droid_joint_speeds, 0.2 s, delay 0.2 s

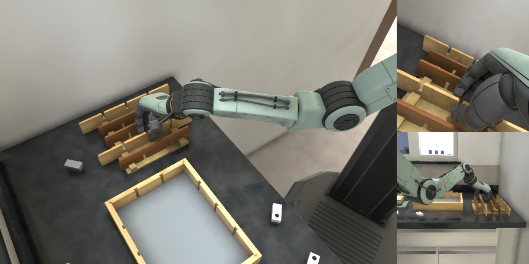R joints 50 40 64 -29 -72 66, 510 -640 923, 22 -15 -97, -34 -94 7, 15, tips 20 39 149, 31 73 150, 8 74 150, -13 48 80. Torso joints 658. Camera 919 -172 1697, -50 -36 -79, -59 81 1

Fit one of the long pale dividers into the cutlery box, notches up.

[0.00, 0.00, 0.00, 0.00, 0.00, 0.00, 0.98, 0.000, 0.011, 0.000, 0.000, -0.017, 0.001, 0.000, -0.010, 0.000, 0.000, 0.000, 0.000, 0.000]
